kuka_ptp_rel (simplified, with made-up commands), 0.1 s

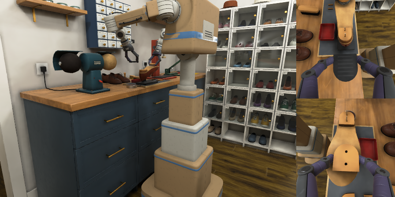R joints 78 47 -79 84 -70 19 128, 432 -221 1075, 0 57 -82, 100 1 0, 47, tips 0 -32 145, 0 32 146. L joints 78 23 -71 85 -72 4 150, 430 41 1107, 0 -57 -82, -100 -1 0, 47, tips 0 31 146, 0 -32 146. Torso joints 663. Base. Camera -510 1153 1135, 57 -79 -22, -81 -59 0

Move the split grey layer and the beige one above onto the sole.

R: GRIP(32.5)
R: SET_thumb({thumb_x 0.0, thumb_y -3.9, thumb_z 2.0})
R: SET_index({index_x 0.0, index_y 2.1, index_z 2.0})
L: GRIP(32.4)
